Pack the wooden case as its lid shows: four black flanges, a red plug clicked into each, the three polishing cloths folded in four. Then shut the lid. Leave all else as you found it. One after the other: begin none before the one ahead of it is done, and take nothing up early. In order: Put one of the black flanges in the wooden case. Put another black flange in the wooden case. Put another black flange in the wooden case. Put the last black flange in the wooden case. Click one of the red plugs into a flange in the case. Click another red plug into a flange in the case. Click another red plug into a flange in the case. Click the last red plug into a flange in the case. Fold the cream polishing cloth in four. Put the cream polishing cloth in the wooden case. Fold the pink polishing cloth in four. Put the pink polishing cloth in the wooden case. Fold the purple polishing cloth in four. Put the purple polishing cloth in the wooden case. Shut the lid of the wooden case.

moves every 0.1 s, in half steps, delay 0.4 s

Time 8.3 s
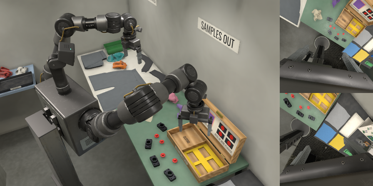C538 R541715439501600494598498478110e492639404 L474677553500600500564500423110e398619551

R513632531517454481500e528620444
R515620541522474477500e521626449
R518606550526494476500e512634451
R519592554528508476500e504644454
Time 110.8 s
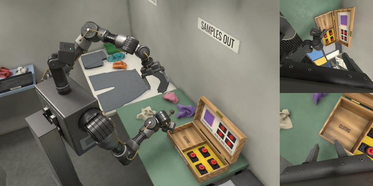C538 R520814543518591539590500457050e450790481 L511723545542587476590456499110e422648584

L536554518448424485500e513628553
R500498500 L527550531448424485500e507626546
L517548541448424485500e497628540
L508546552450424486500e491622531
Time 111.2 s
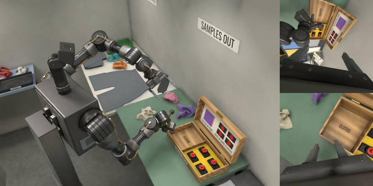C538 R520814543518591539590500457050e450790481 L521736544564573475571457556110e428671597

L498546562451426488500e487620528
L489546567456430487500e480614523
L480544570460432485500e475610514
L472548570464436486500e472604510
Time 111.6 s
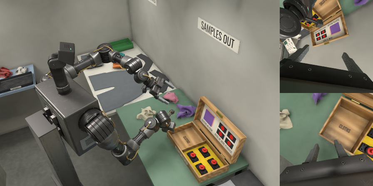C538 R520814543518591538590500457050e450790481 L525746552580559491525481595110e428697605

L466544569468440487500e473588506
L463540563472446487500e471580501
L462536559478450488500
L463532551481458491500
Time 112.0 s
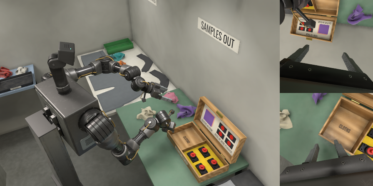C538 R520814543518591539590500457050e450789481 L521756566584552514476511596110e423720609

L466526543485466491500
L472522536489472492500
L477516527493478495500
L485510516496486497500
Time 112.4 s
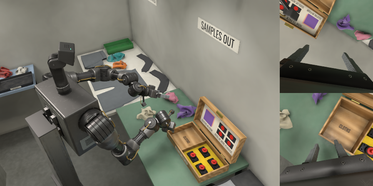C538 R520814543518591539590500457050e450790481 L513764580579550536444532577110e417735609

hold
hold
L500500500
L500500500498498498500
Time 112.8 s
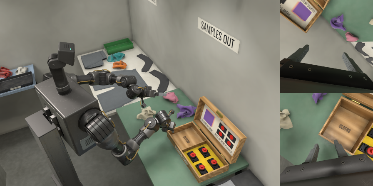C538 R520814543518591538590500457050e450790481 L509767584575549544436538567110e414742609

L502498498491494494500
L509498493475486490500
L513498492458474483500
L515502496441460476500
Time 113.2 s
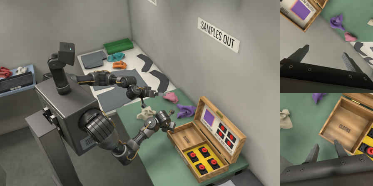C538 R520814543518591539590500457050e450790481 L509767585575549545436538566110e414742609

L511508506428448472500
L505520521416438470500
L494538537410426471500
L477560551407416474500
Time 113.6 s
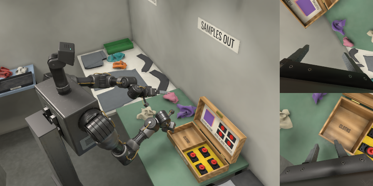C538 R520814543518591539590500457050e450790481 L511767584573553544432560541110e413749604

L460584558404408480500
L443608560407404487500
L426624555414404494500
L414632542423408499500
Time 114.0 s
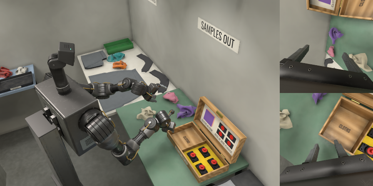C538 R520814543518591538590500457050e450790481 L510774590563567541445575462110e409764592

L408628529435416503500
L412616516446426507500
L424594506458440507500
L445564499473460506500
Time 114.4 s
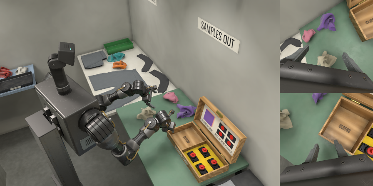C538 R520814543518591538590500457050e450790481 L496799601543586527498531405110e401778577

L470534499487478504500
L490510500
hold
hold
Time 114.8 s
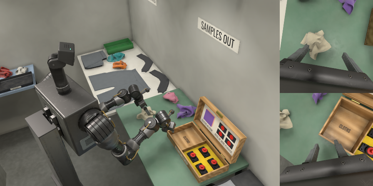C538 R520814543518591539590500457050e450790481 L481819603530595514539501408110e394785568

hold
hold
hold
Re507500497
hold
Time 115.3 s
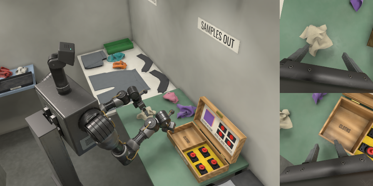C538 R520814543518591539590500457050e450790481 L479820603528595513542500409110e393785568

Re517498497
L500500500
Re521496497
hold
hold
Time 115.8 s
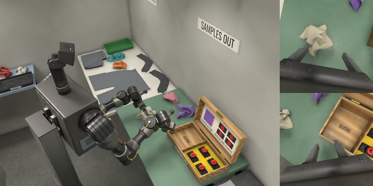C538 R520814543518591539590500457050e452790481 L479820603528595513542500409110e393785568

hold
hold
B504500507
B512500522
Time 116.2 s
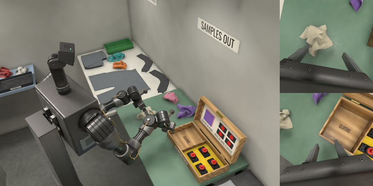C538 R520814543518590539590500457050e454789480 L479820603528595513542500409110e393785568

R501502504 B522501540
L501506508498500502500 B529501553
R502504511 L500506510 B530502555
B527501549
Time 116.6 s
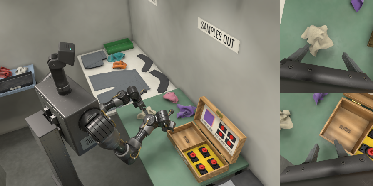C538 R519813548517590539591500459050e456789484 L478820606528595515544501410110e393785570

B519501534
B508500515
R498494488 L500494490
hold
